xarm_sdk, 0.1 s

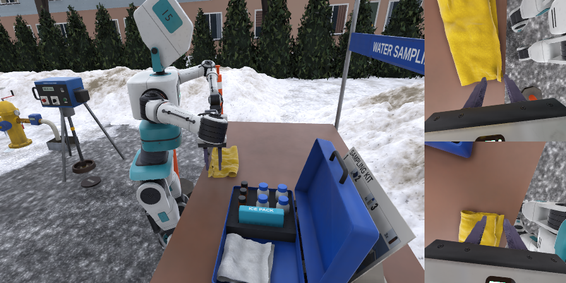R 284 -162 53, 0 0 -100, -99 16 0, 50. L 330 122 52, 0 0 -100, -99 16 0, 50. Base. Camera 219 -1204 667, 6 91 -42, 100 -8 -5
right.set_servo_cartesian([284.5, -162.3, 53.3, -179.9, 0.2, -99.1])
right.set_gripper_position(330)
left.set_servo_cartesian([329.8, 122.3, 52.2, -179.8, 0.2, -99.1])
left.set_gripper_position(331)
base.move(0.0, 0.0, 0.0)

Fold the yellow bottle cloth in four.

right.set_servo_cartesian([288.2, -163.1, 69.1, -180.0, 0.1, -99.1])
left.set_servo_cartesian([333.3, 121.7, 68.9, -179.9, 0.2, -99.1])
